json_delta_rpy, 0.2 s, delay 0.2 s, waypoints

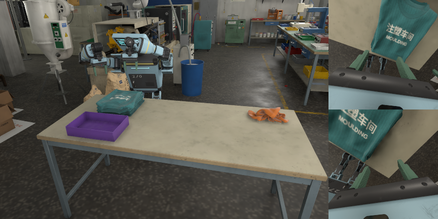R 514 -257 264, 1 1 -100, 64 -77 0, 77. L 529 -1 302, 4 -1 -100, -2 -100 1, 77. Base. Camera 2289 440 788, -90 -10 -43, -9 100 -3

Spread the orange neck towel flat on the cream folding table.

{"right": {"position": {"x": 0.4, "y": 0.5, "z": -0.1}, "rotation": {"roll": -0.1, "pitch": -0.3, "yaw": 0.4}}, "left": {"position": {"x": 0.2, "y": 0.8, "z": -0.3}, "rotation": {"roll": -0.1, "pitch": 0.0, "yaw": 0.5}}, "base": {"forward": 3.6, "left": 33.2, "turn_left": -0.2}}
